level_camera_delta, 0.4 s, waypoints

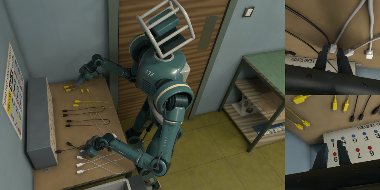R -340 1019 1115, -63 75 -20, 32 1 -95, 22. L -237 1157 695, -66 74 13, -19 0 -98, 22. Base. Camera 1176, 6 70 71, 100 -8 0

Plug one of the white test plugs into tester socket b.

L500499500500500500478 B500500500
